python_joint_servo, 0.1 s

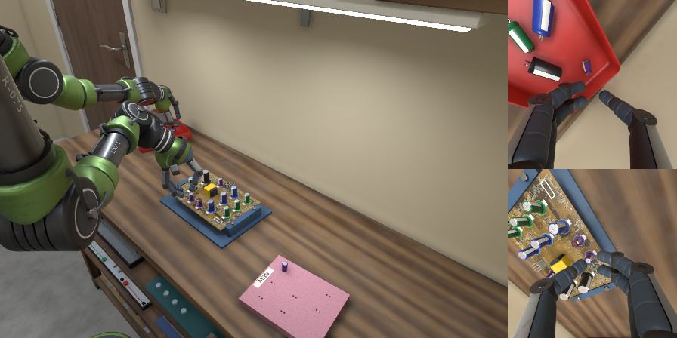R joints -44 0 91 -47 -78 -102, 451 -7 863, 14 -7 -99, -86 48 -16, 15, tips 0 -17 146, 12 15 146, -12 15 147. L joints 14 22 51 -54 -13 -111, 714 394 840, 45 8 -89, 75 52 42, 18, tips 0 19 146, 12 -18 147, -12 -15 146. Torso joints 737. Base. Camera 38 -633 1415, 61 56 -56, 68 -73 1
right.servo_j([-0.761, 0.001, 1.591, -0.829, -1.353, -1.787])
right.gripper.move(0.015)
right.move_thumb(0.000, -0.017, 0.146)
right.move_index(0.012, 0.015, 0.146)
right.move_middle(-0.012, 0.015, 0.147)
left.servo_j([0.243, 0.386, 0.890, -0.943, -0.226, -1.933])
left.gripper.move(0.018)
left.move_thumb(0.000, 0.019, 0.146)
left.move_index(0.012, -0.018, 0.147)
left.move_middle(-0.012, -0.015, 0.146)
torso.move(0.737)
base.move(0.000, 0.000, 0.000)

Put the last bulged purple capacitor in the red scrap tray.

right.servo_j([-0.723, -0.018, 1.618, -0.825, -1.374, -1.774])
right.move_index(0.012, 0.016, 0.146)
right.move_middle(-0.012, 0.016, 0.147)
left.servo_j([0.188, 0.280, 1.155, -0.574, -0.385, -2.329])
left.move_thumb(0.000, 0.019, 0.145)
left.move_index(0.012, -0.017, 0.147)
left.move_middle(-0.012, -0.016, 0.146)
